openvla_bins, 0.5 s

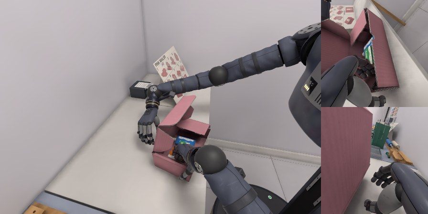R -23 138 669, 23 97 11, -49 21 -85, 42, tips 15 18 124, 22 75 125, 4 75 125, -12 75 122, -28 78 109. L 79 220 561, -35 75 56, -16 55 -82, 56, tips 15 -11 124, 21 -82 126, 4 -83 125, -12 -84 121, -28 -82 109. Base. Camera 543, -4 -83 -56

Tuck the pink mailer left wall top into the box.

128 128 128 128 128 128 112 128 128 128 128 128 128 128 128 128 128 128 128 128 128 128 143 126 131 116 68 93 146 128 127 128 128 128 128 128 132 128 127 132 129 128 128 128 128 128 128
